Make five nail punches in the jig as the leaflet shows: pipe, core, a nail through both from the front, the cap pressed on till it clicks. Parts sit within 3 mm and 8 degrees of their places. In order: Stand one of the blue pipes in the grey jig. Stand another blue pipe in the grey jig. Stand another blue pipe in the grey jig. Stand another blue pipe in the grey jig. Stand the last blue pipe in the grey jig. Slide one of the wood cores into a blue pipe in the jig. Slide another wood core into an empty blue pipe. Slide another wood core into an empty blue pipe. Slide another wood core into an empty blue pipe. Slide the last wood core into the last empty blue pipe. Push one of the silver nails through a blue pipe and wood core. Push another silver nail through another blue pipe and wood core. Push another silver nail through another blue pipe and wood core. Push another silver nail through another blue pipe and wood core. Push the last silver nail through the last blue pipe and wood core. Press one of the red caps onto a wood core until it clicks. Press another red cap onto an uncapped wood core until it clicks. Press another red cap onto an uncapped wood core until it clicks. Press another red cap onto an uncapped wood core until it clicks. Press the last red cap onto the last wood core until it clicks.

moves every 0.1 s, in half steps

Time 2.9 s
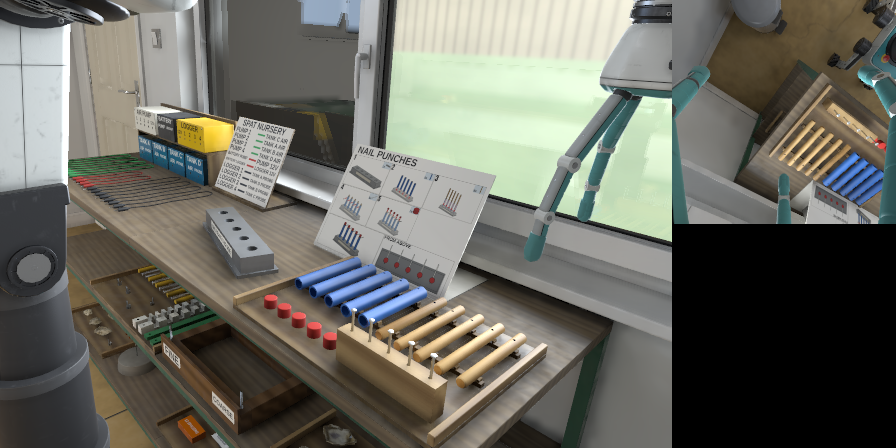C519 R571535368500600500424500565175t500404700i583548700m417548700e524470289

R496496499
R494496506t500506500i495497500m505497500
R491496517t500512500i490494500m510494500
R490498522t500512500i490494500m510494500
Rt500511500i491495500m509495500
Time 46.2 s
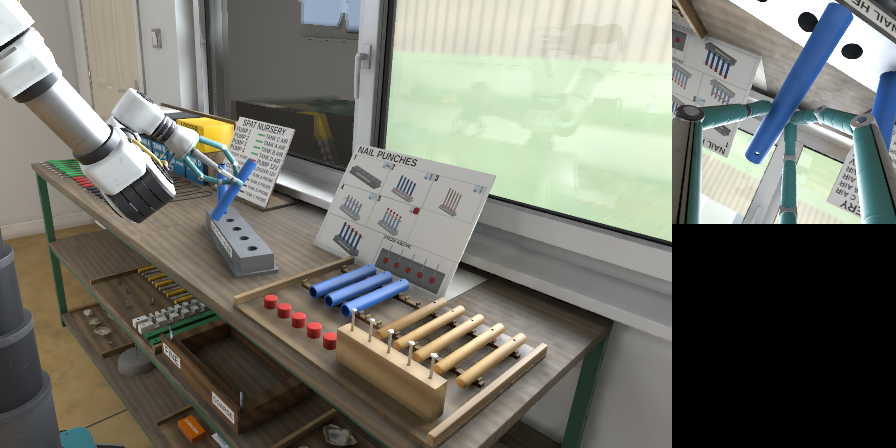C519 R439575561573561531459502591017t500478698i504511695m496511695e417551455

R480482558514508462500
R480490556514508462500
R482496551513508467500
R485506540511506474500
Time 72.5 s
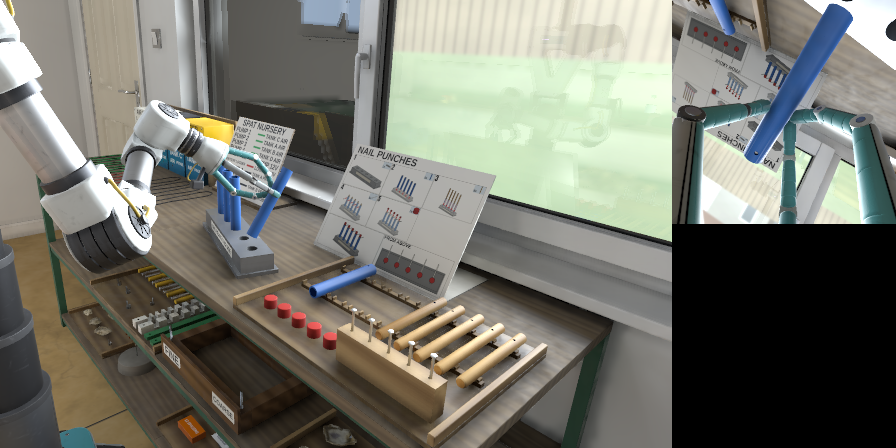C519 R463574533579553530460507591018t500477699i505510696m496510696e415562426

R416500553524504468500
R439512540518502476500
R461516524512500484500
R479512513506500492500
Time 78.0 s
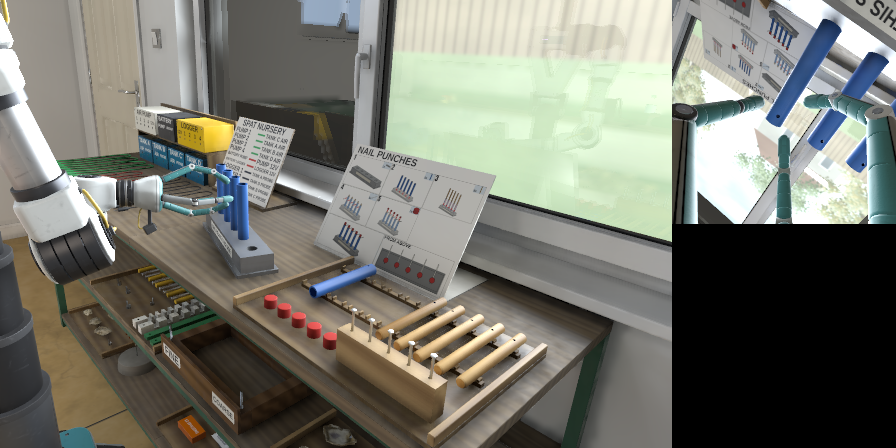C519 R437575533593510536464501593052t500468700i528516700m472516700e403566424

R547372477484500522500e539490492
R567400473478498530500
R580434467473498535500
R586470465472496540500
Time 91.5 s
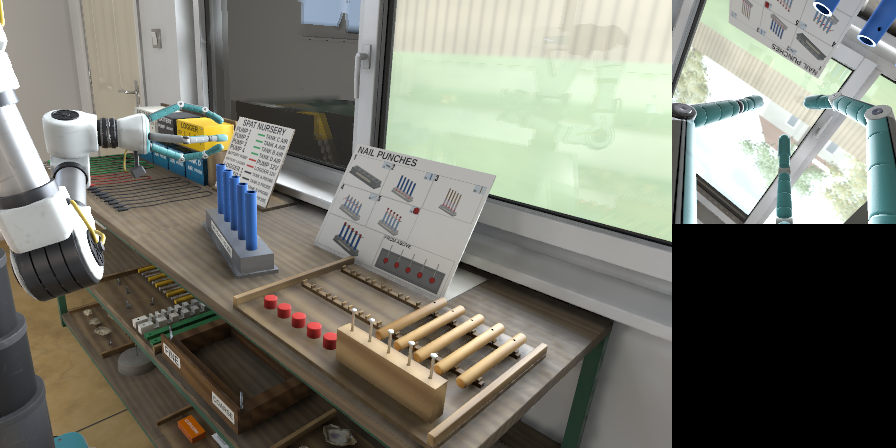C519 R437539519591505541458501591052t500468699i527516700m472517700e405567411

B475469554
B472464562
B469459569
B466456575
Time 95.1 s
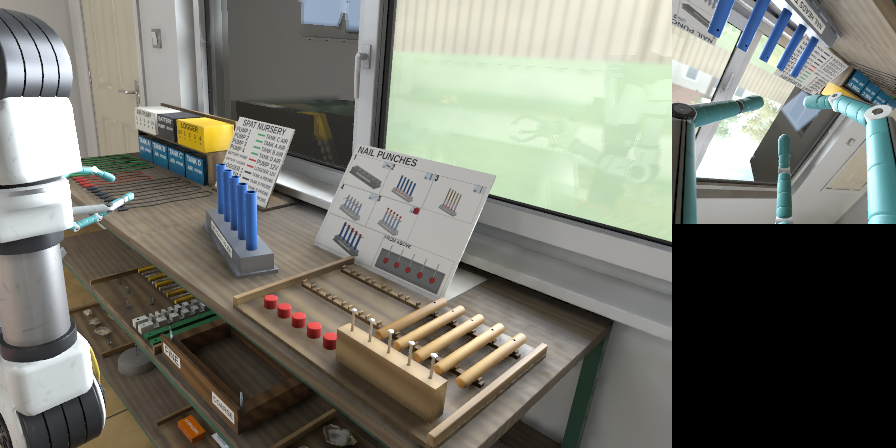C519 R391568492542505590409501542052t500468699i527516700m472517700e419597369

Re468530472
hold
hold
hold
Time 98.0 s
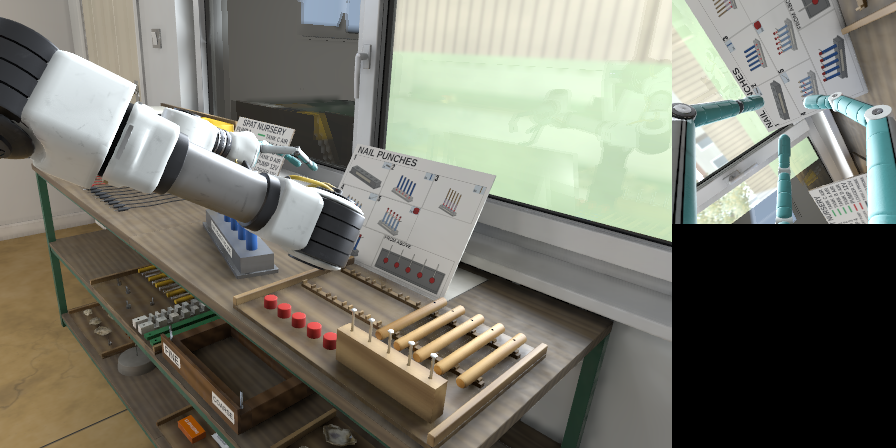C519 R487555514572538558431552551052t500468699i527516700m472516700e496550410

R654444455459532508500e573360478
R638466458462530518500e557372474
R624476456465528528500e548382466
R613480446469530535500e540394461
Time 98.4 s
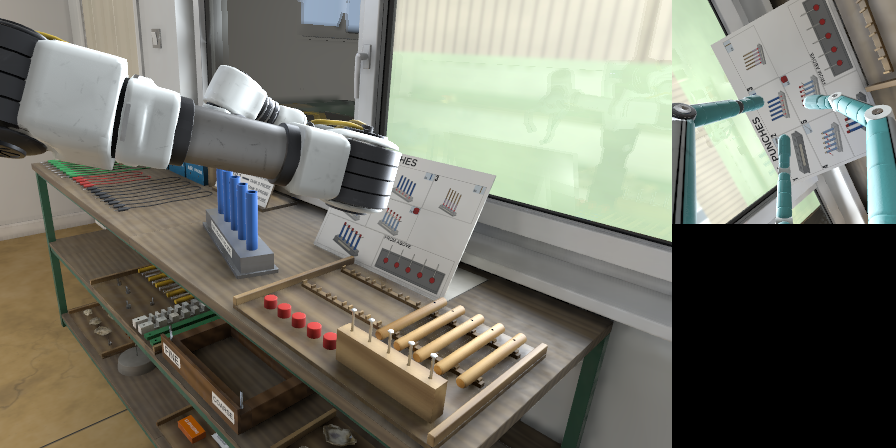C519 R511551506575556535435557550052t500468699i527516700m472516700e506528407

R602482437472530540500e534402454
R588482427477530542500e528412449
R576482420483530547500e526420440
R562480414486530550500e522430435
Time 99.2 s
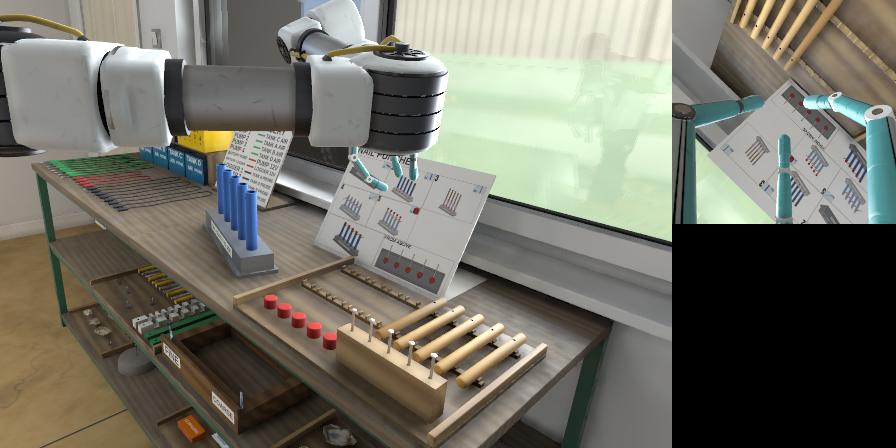C519 R532548476541591503429530564052t500468699i527516700m472516700e514504387

R526482387499518551500e507486401
R517484392503514549500
R507486401506512546500
R501486414507508542500
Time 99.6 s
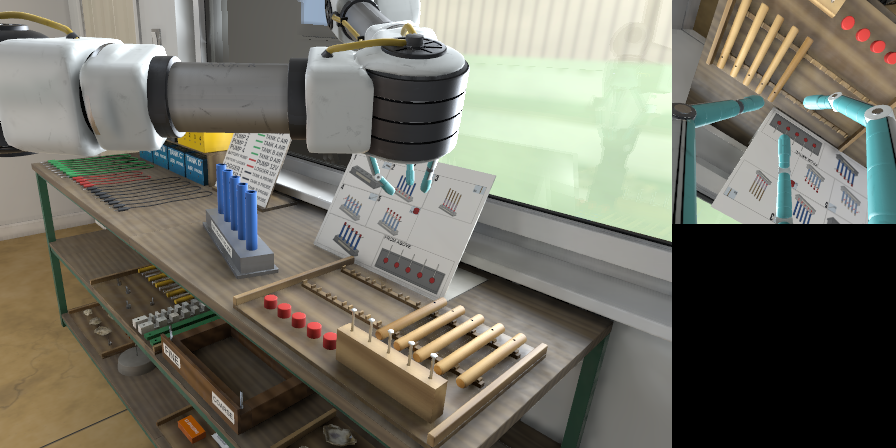C519 R533546459515599502429509570052t500468699i527516700m472516700e515502371

R494488426509506537500e497508430
R490490440508504533500
R488490454508504527500
R489490466507502523500
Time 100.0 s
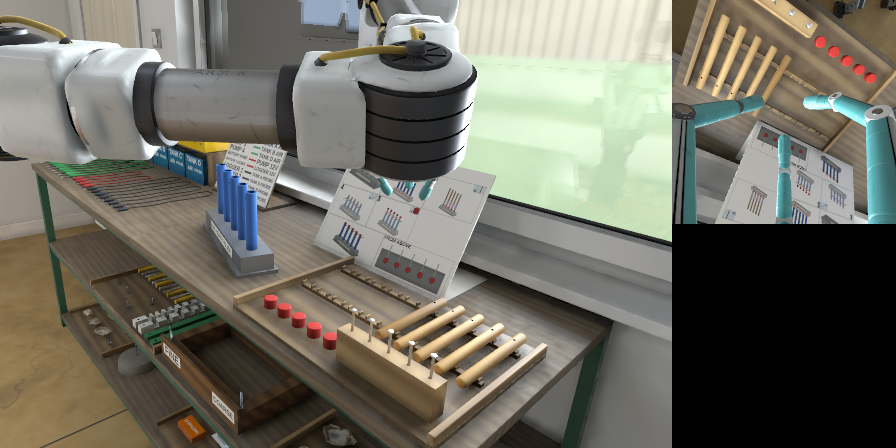C519 R531545450499600506430495572052t500468699i527516700m472516700e514503360

R490494476505502515500
R493496485503500510500
Re498512494
R496496495
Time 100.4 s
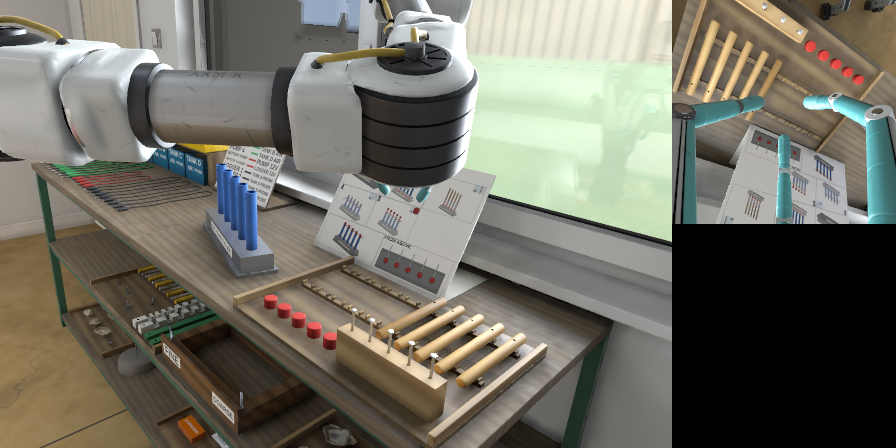C519 R530545447492599509431488572052t500468699i527516700m472516700e513503357

R497496497
hold
hold
R509516510t500501501i498498500m502499500
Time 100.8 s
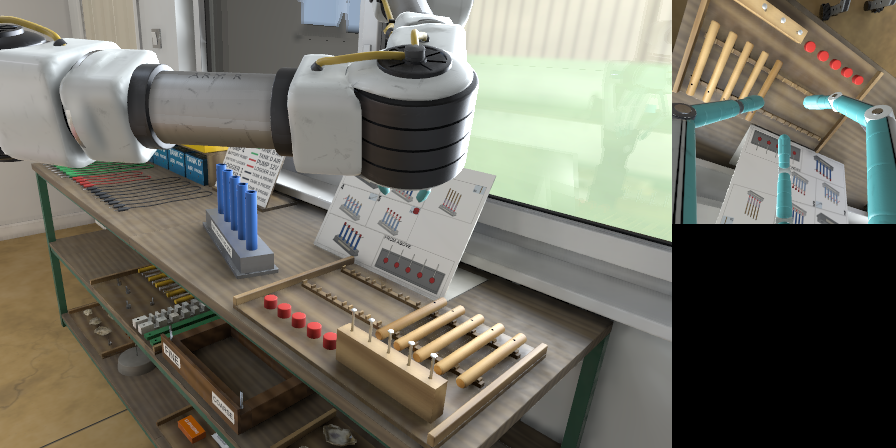C519 R530545447492599509431488572052t500468699i527516700m472516700e513504357

R524538524t500504501i495497500m504497500
R542564542t500505500m504497500
R554582554t500506500i496497500m504497500
R562594560t500506498i494496498m506496498
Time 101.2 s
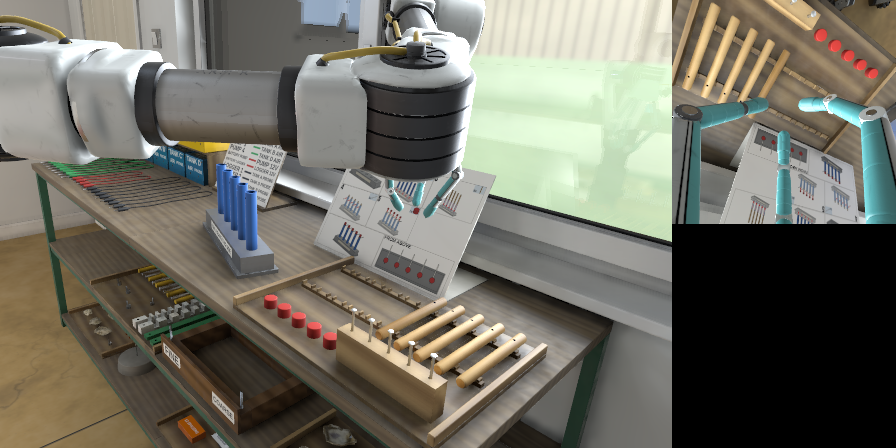C519 R537556454491599508431488572039t500474700i522513700m477513700e514504362

R565600564t500515496i482489494m518490494
R568604565t500501500i500501500m501500500
R569606567i505503502m495503502
R568608565503502497500i510506503
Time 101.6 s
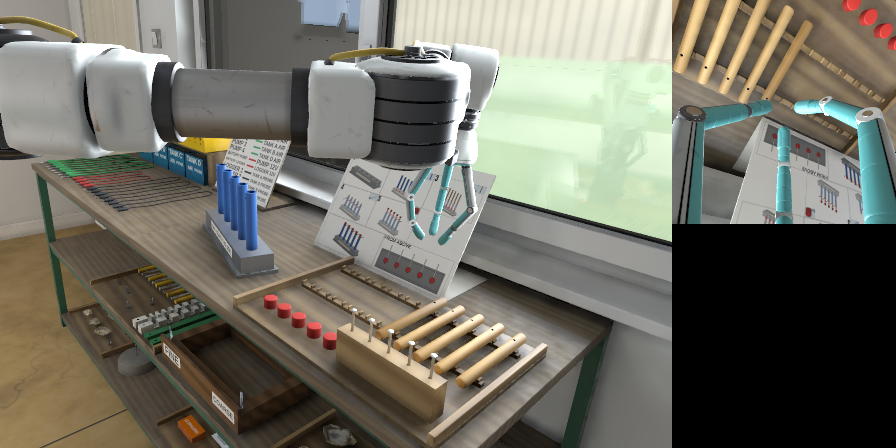C519 R549573465490599508431488572033t500477699i519511699m481511699e515505374

R562610560
R547612544t500499500
R530612529e492522563
R512598513
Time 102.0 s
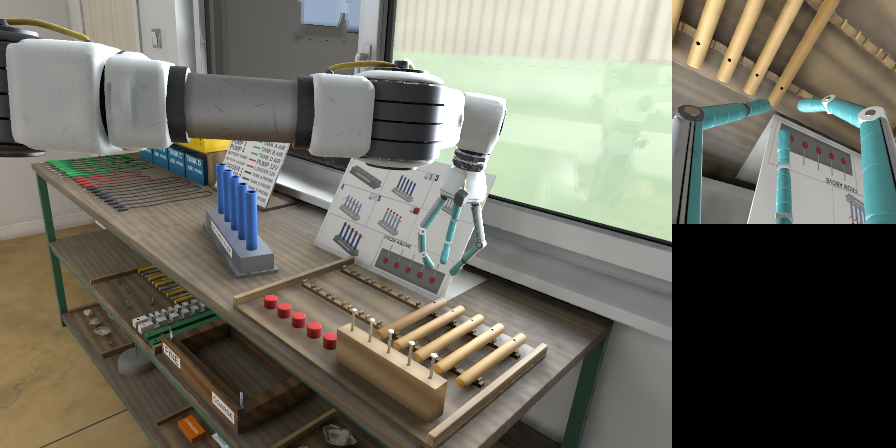C519 R556592473491599509432487572036t500476699i521512699m479512699e514508387

R503578503
R499548498
R498522499
hold
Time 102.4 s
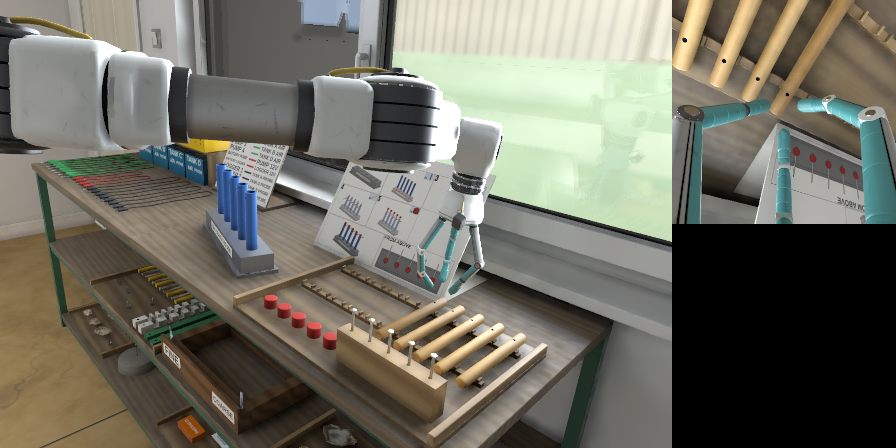C519 R557600473492599509432488572036t500475699i521512699m479512699e514510389

R498498499500500500500
R497496497
hold
R493508498
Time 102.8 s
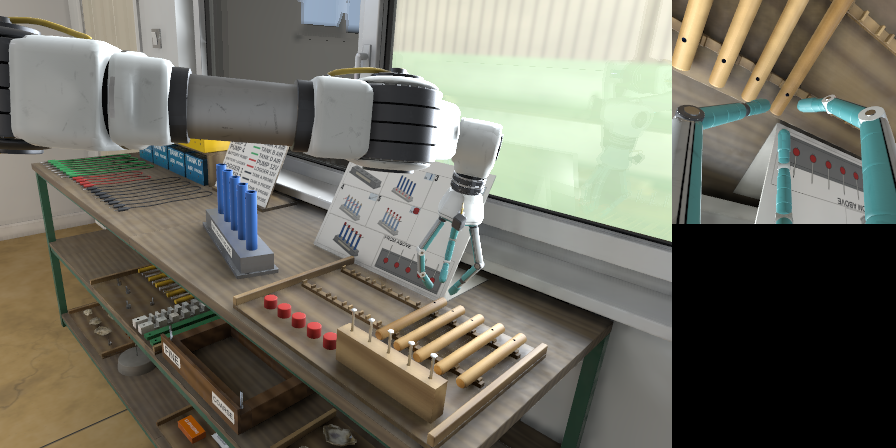C519 R557601473491599509432488572036t500475699i521512699m479512699e514510389

R487530500
R485550500
R485556500
R490544501500502500500
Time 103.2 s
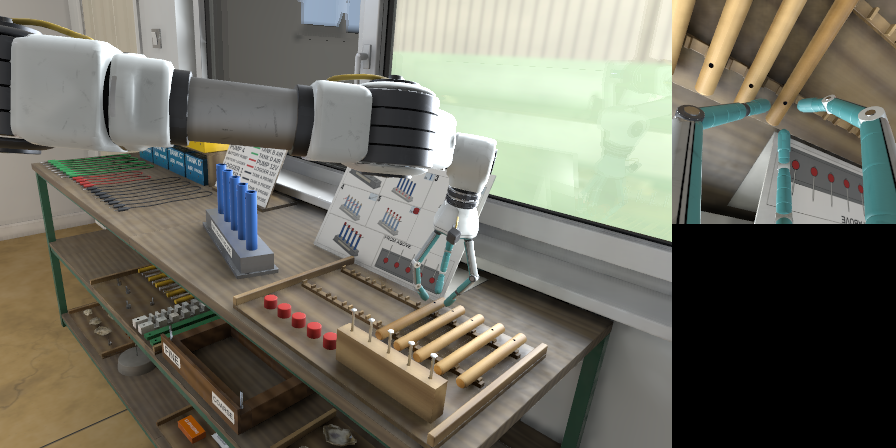C519 R555608474491599509432488572036t500475699i521512699m479512699e513512390

R493526498
hold
hold
hold
hold
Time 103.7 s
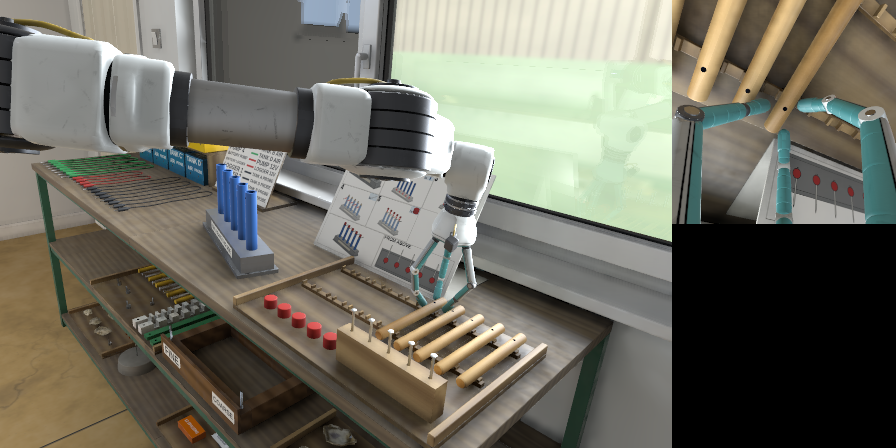C519 R555611474491599509432488572036t500475699i521512699m479512699e513513391

hold
hold
R495494497
hold
hold
R496496499
R496496499
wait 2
Rt500505500i496497500m504497500
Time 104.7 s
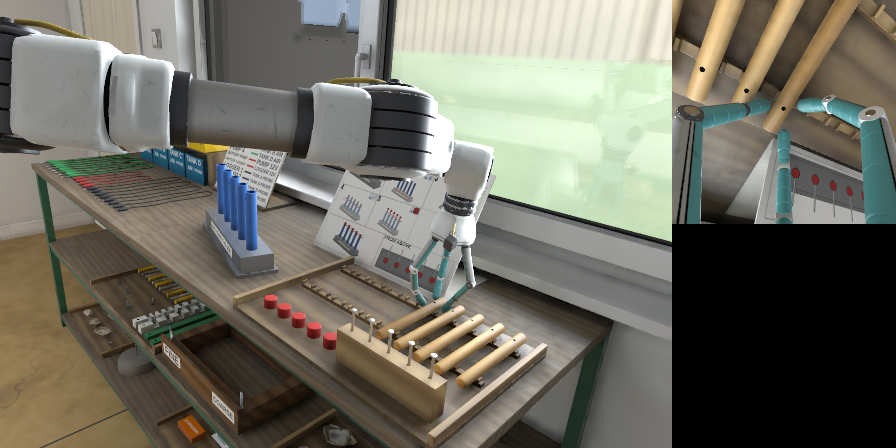C519 R555611474491599509432488572036t500475699i521512699m479512699e513513391

Rt500511500i491495500m509495500
Rt500504499i495497499m505497499
Rt500513495i483490493m517490493
Rt500525489i472482485m529482485
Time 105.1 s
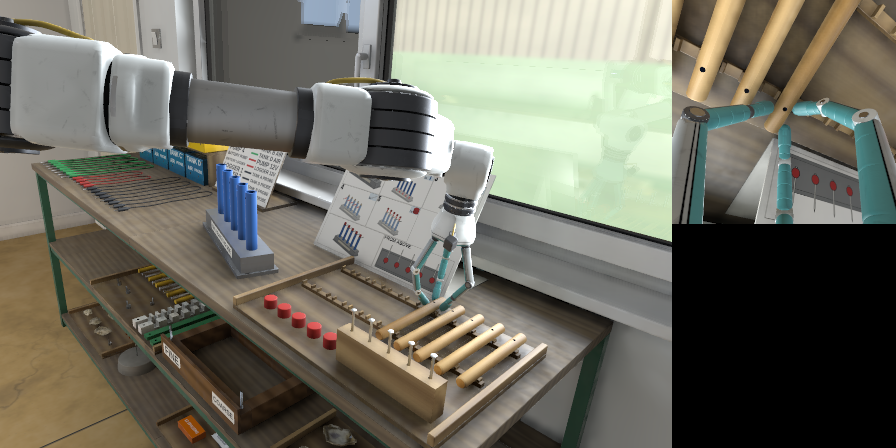C519 R555611474491599509432488572021t500481699i513509698m487509698e513513391

Rt500532486i467479482m533478482
R498484499t500529488m525480485
R496460499t500530488i473478484m525478485
R483432507501500498500t500529489
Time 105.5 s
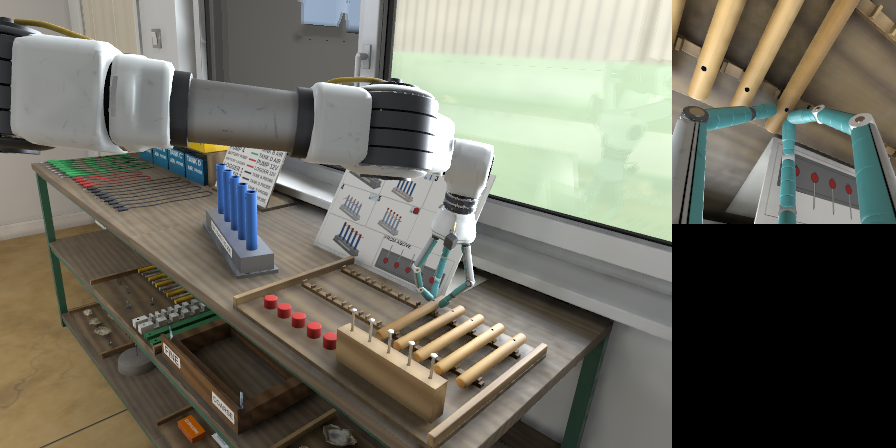C519 R555609474491599509432488572011t500484697i504509695m496509695e513512390

R463412522502502493500i474477484m525477484
R438404538503504491500m526478484
R416410553504506486500
R402416563506506486500
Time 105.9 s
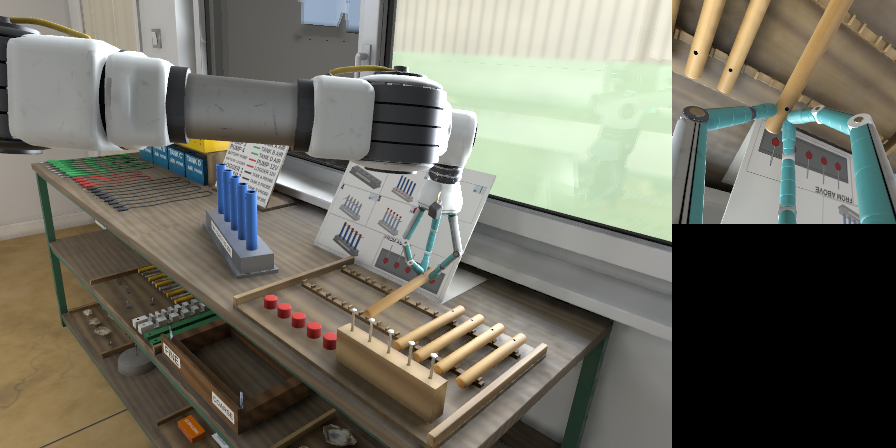C519 R547595479496599511433490574010t500484697i504509696m496509695e514509386

R395422568505506484500e500484513
R394424570505508484500
R392424571505508484500i475476483
R392424571506508486500
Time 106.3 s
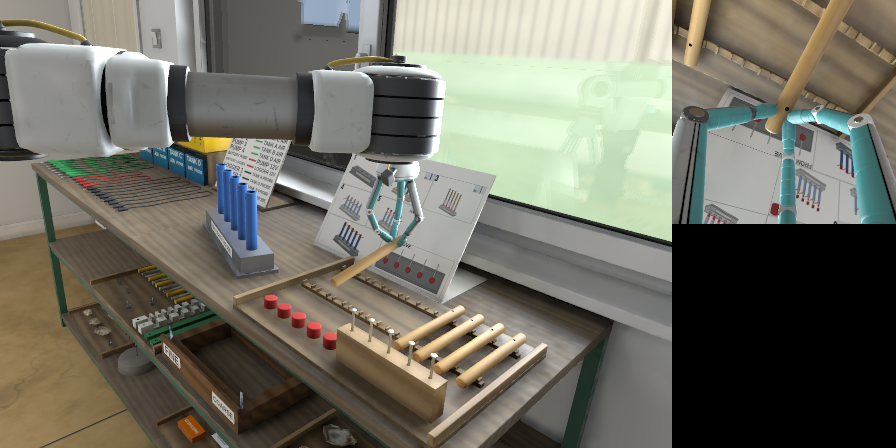C519 R531583491506599514435494576010t500484697i504509696m496509695e514507389

R391426569508506485500
R393426568508506485500
R394426570507508483500
R394426570508508485500
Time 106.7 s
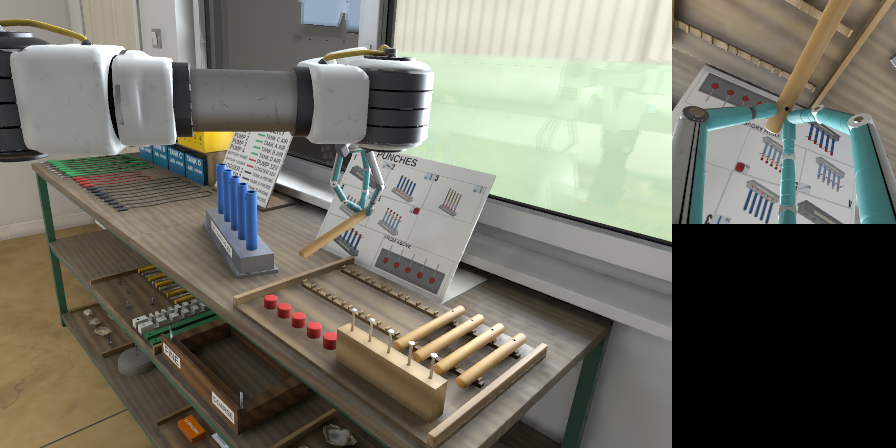C519 R515571503516597517438496578010t500484697i504508696m497509695e512505398

R392426571508508485500e473480583
R392426571508506485500i475475483e467476590
R394424570507506483500e461474591
R393426568507506483500e455476593
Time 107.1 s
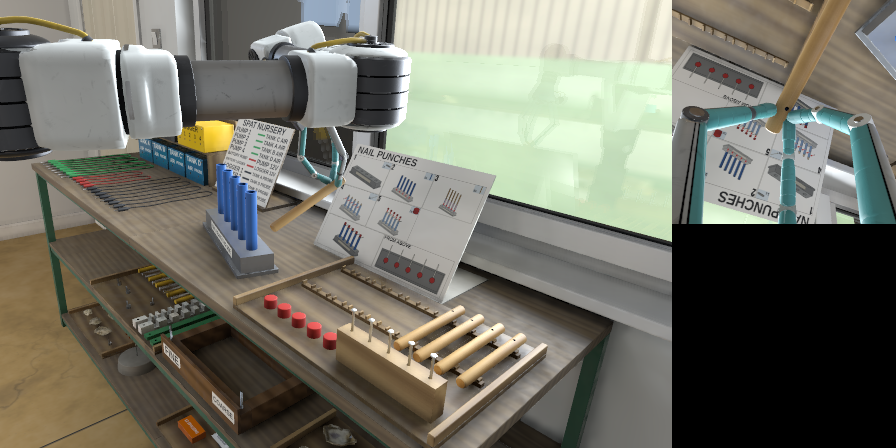C519 R499559515525595521441498581010t500484697i504508696m497509695e507501413

R393426568508508485500e448474597
R392430571508508485500e441468595
R390434571507508483500e432468598
R387440574509508483500
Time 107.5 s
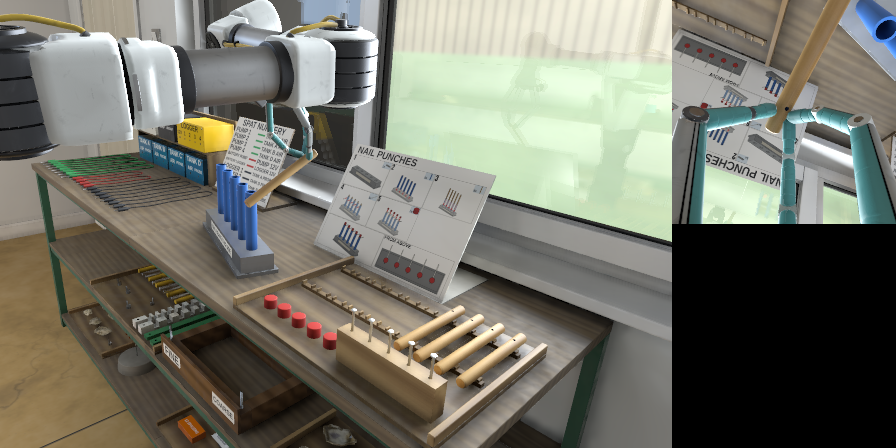C519 R482548527534591523444500583010t500484697i504508696m497509695e497496429

R385454575511508482500i475474483
R382466578511506482500
R380474579511506482500
R378476579511506482500e387484595
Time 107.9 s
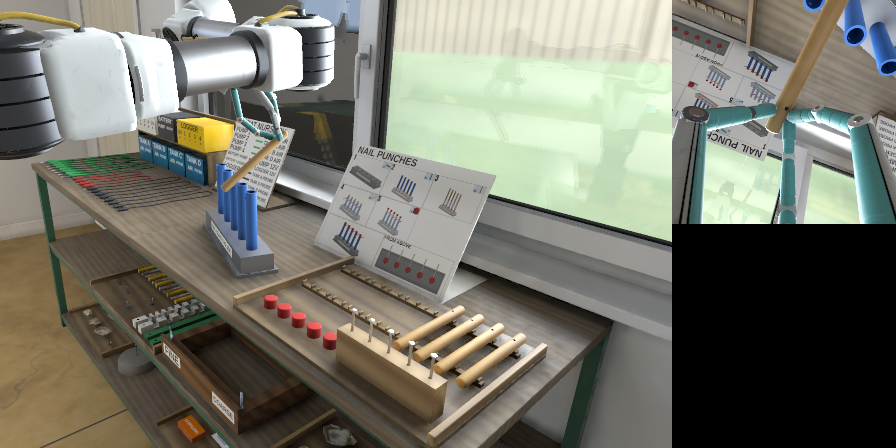C519 R464541540544586526448501585010t500484697i504508696m497509696e482493446

R378478579511508482500
R380478579511508480500
R380476579511508482500t500528490i474473482
R381478576511506482500
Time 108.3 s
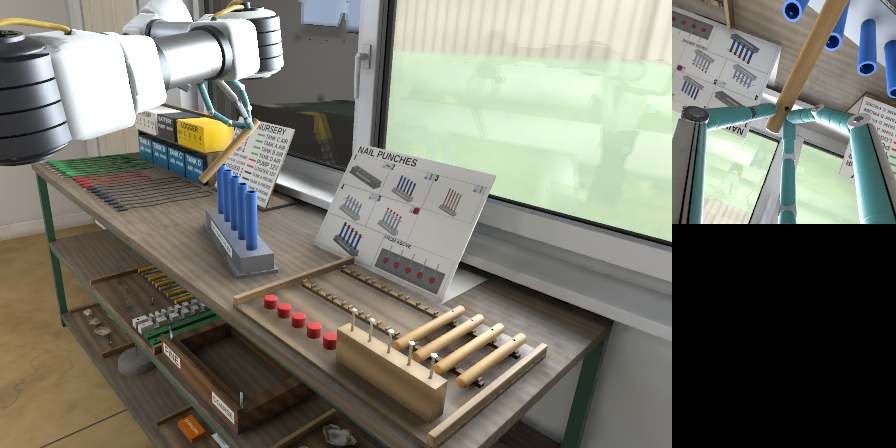C519 R445538554554579528452501588010t500484697i504508696m497509695e461491460

R386480572512506484500e349494554
R400482564510504484500
R422484551510504486500
R445488533
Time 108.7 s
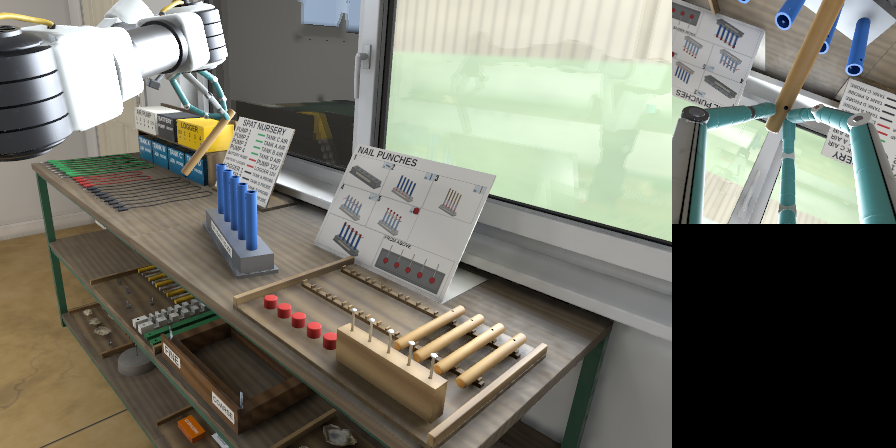C519 R429535565562573530455501589010t500483697i505507696m497508695e437490468

hold
R487494506
hold
hold
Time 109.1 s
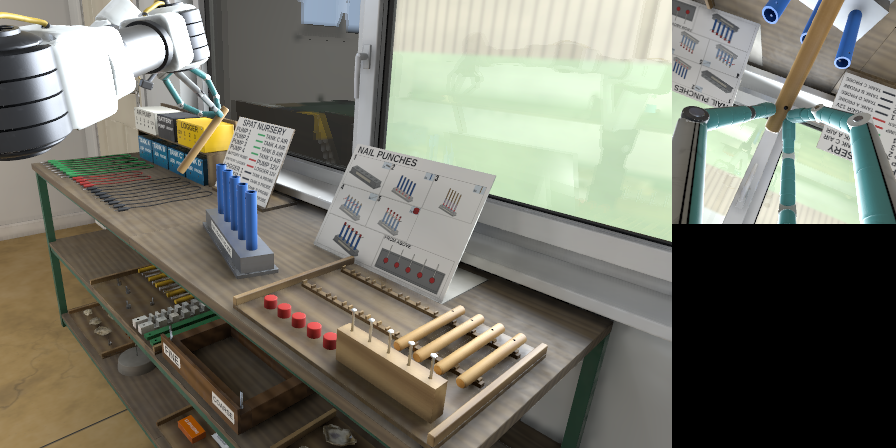C519 R426534568563571531456500590010t500483697i505507696m497508695e432490469

hold
R500492508506496494500
R502484520514492490500
R504474534522488483500
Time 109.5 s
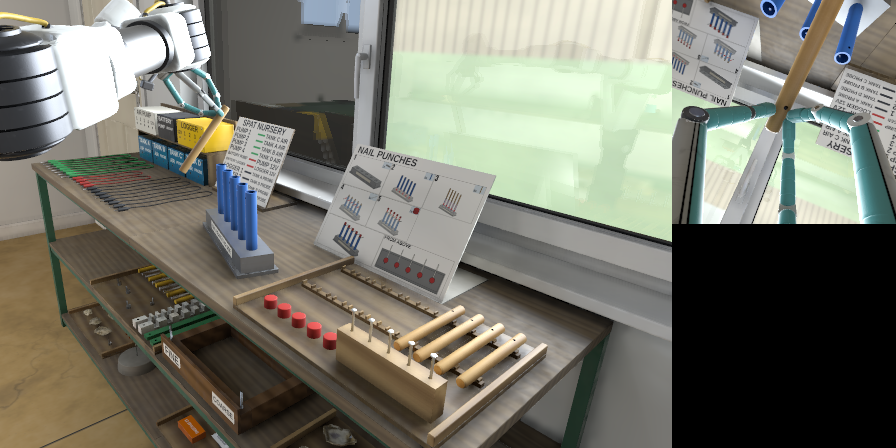C519 R426533570564568534454499589010t500483697i505507696m497508695e432491469

R508468546527486479500
R510464553532484475500
R511462557534482475500
R511466557534482475500
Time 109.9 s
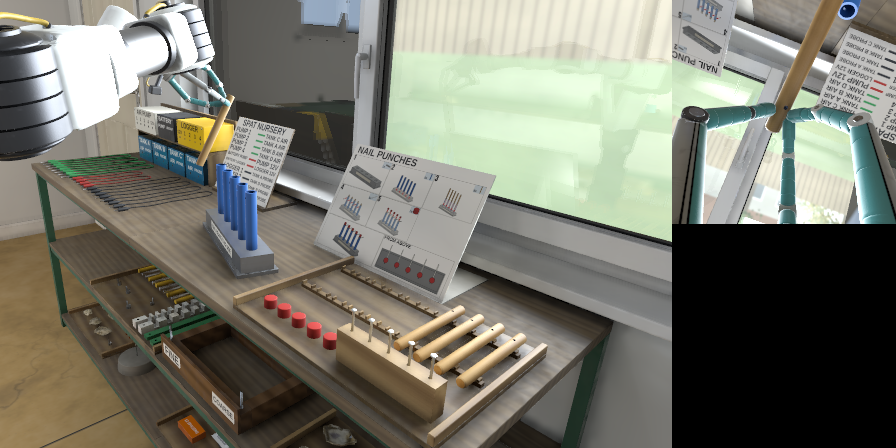C519 R428527579568553550446491584010t500483697i505507696m498508695e433491469

R510470553531482478500
R507486542524486482500
R502500529517490486500e501512502
R500506515510494493500
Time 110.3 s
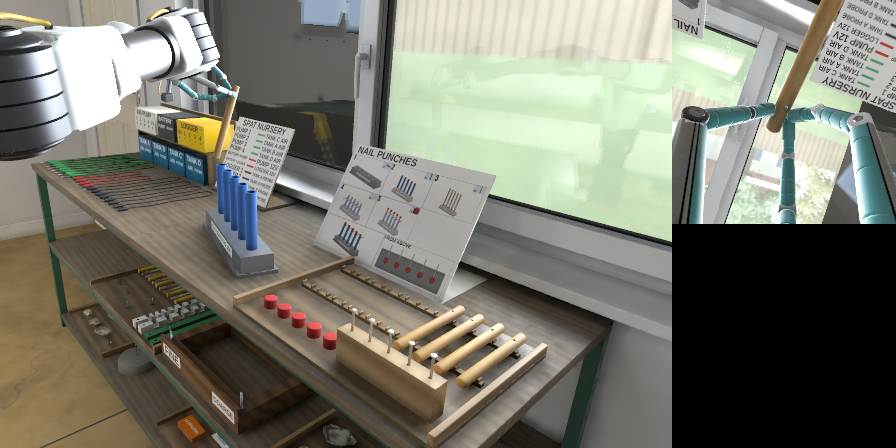C519 R430523588569538562439485577010t500483697i505507696m498508695e435493469

hold
hold
Ri474473481
hold
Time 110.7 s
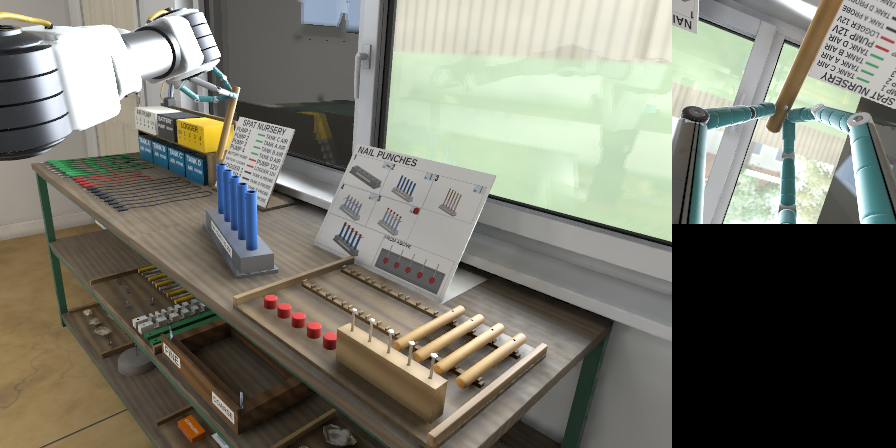C519 R430524589568535564437484576010t500483698i505507696m498508695e435493469

hold
R498504494502498499500
R498510494502496501500
R498514494
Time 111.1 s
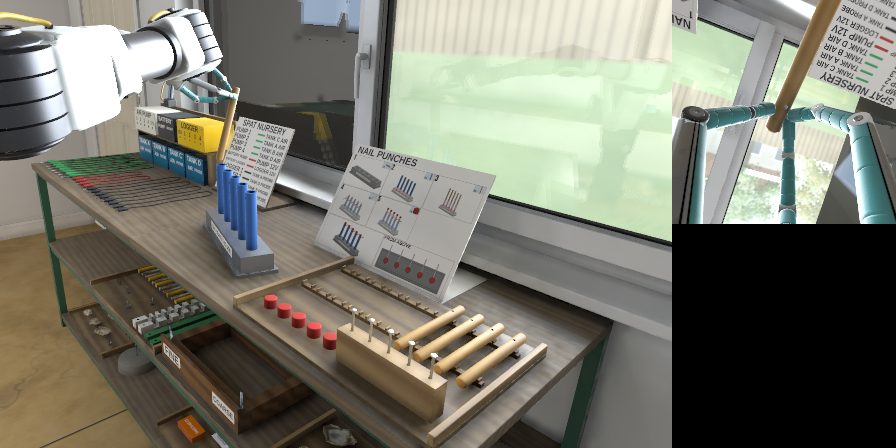C519 R430525589568535565437484576010t500483698i505507696m498508695e436493469

R499514496
R497512497
R498510499
R500506500
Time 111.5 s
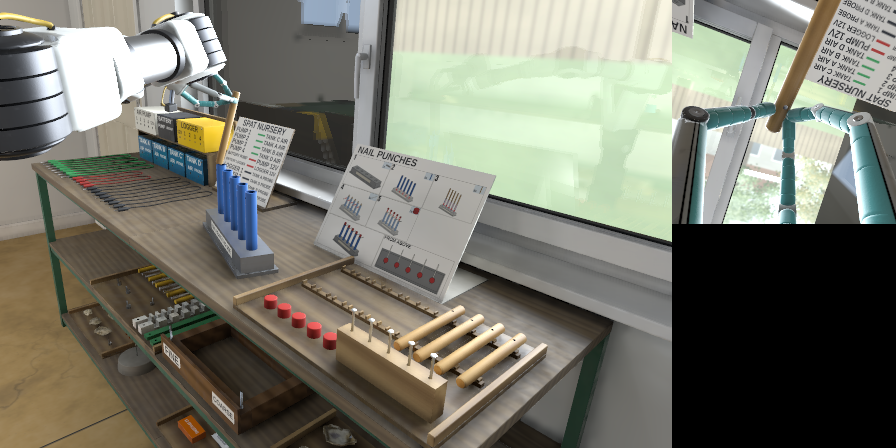C519 R430527589567535565436483575010t500483698i505507696m498508695e438495468

R502504499
R499500498503500495500
R494500495505500490500
R478502488509498483500
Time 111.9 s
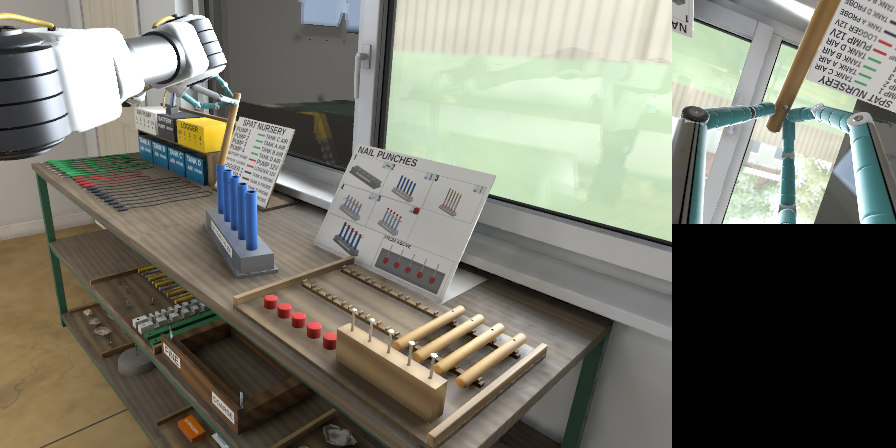C519 R431528589568533566436483575010t500483698i505507696m498508695e437496469

R460504479511498476500
R448510472514500471500
R445514471516500470500
R458512479512500478500
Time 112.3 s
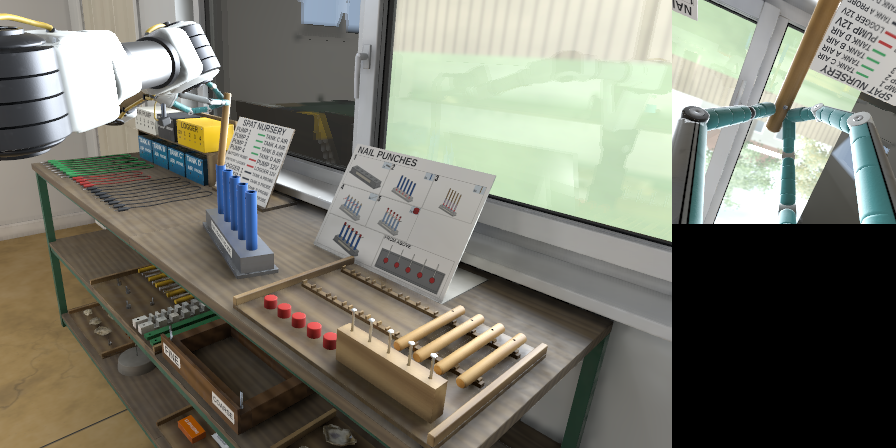C519 R424529586571518568433488573010t500483698i505507696m498508695e433499470

hold
hold
hold
hold
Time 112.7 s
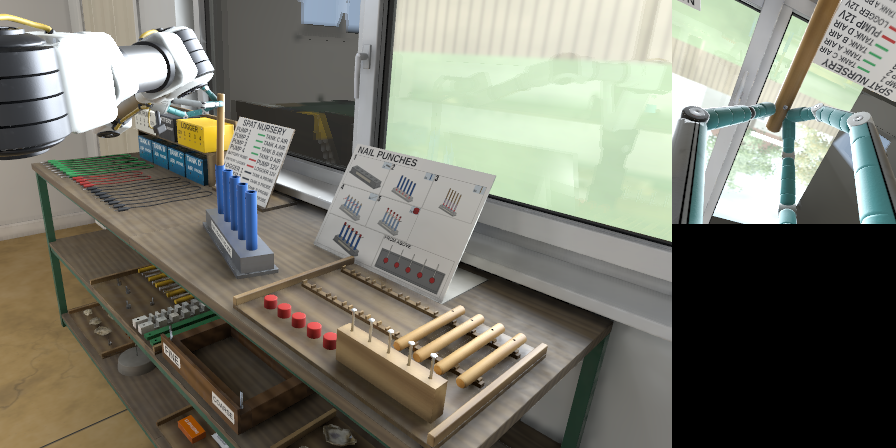C519 R422529585572512568432489573010t500483698i505507696m498508695e432501470

hold
hold
R492516494503500495500
R487536491504500493500e480526504
R485566492e476540503
